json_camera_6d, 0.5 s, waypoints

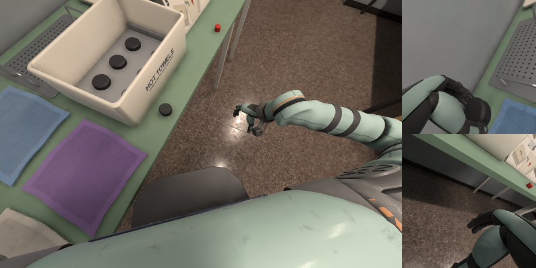R 157 -44 538, -1 49 87, -47 -77 43, 73, tips 12 -3 104, 18 82 105, 3 82 106. L -645 -147 326, -6 31 95, 70 69 -18, 38, tips 13 -12 104, 18 -63 105, 4 -62 105. Base. Camera 1238, 5 -31 -95
{"right": {"position": [0.157, -0.044, 0.538], "rotation": [-0.883, 0.403, -0.238, -0.468, -0.772, 0.430], "gripper": 0.073, "thumb": [0.012, -0.003, 0.104], "index": [0.018, 0.082, 0.105], "middle": [0.003, 0.082, 0.106]}, "left": {"position": [-0.645, -0.147, 0.326], "rotation": [0.710, -0.654, 0.262, 0.702, 0.690, -0.178], "gripper": 0.038, "thumb": [0.013, -0.012, 0.104], "index": [0.018, -0.063, 0.105], "middle": [0.004, -0.062, 0.105]}, "base": [0.000, 0.000, 0.000]}

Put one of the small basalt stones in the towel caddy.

{"right": {"position": [0.157, -0.044, 0.538], "rotation": [-0.883, 0.403, -0.239, -0.469, -0.772, 0.430], "gripper": 0.073, "thumb": [0.013, -0.004, 0.104], "index": [0.018, 0.082, 0.105], "middle": [0.003, 0.082, 0.106]}, "left": {"position": [-0.478, -0.219, 0.327], "rotation": [0.970, -0.206, 0.130, 0.236, 0.927, -0.292], "gripper": 0.023, "thumb": [0.014, -0.026, 0.102], "index": [0.017, -0.054, 0.104], "middle": [0.003, -0.058, 0.104]}, "base": [0.000, 0.000, 0.000]}
